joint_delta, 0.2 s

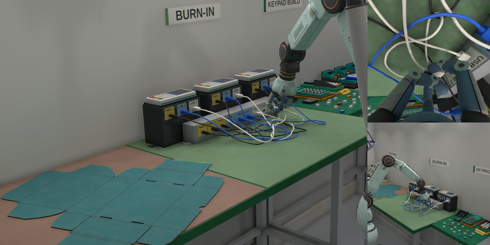R joints 23 14 106 13 32 -29, 482 -193 838, 28 -8 -96, 96 -4 28, 14, tips 0 28 101, 8 2 129, -8 2 129. Torso joints 110. Base. Camera -580 1333 1338, 69 -67 -27, -70 -71 -6

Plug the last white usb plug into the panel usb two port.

R494516489497491507487t500500500i491499494m508499494 B500500500
